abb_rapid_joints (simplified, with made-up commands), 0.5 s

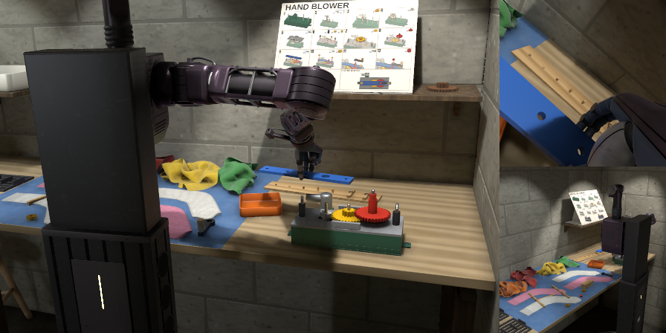R joints 84 113 -113 132 39 -41 57, 299 -403 131, 0 0 -100, 97 -24 0, 38, tips 13 14 105, 20 64 105, 5 64 105, -9 36 47, -18 35 43. Torso joints 708. Base. Camera -1077 -582 579, 93 23 -29, 23 -97 -4
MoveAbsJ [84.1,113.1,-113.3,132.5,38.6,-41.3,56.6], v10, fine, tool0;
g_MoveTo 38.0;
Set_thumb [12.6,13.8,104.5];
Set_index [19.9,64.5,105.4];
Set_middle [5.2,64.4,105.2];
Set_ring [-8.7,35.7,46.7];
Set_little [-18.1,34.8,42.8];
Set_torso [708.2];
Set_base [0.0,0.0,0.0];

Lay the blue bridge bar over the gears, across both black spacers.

MoveAbsJ [56.8,128.6,-98.6,123.8,85.8,-13.0,3.3], v300, fine, tool0;
g_MoveTo 23.1;
Set_thumb [14.7,43.8,95.6];
Set_index [18.6,47.9,101.3];
Set_middle [5.0,49.6,100.8];
Set_ring [-9.0,35.1,47.1];
Set_little [-17.6,34.0,43.5];
Set_torso [707.2];
Set_base [0.1,-0.1,0.0];
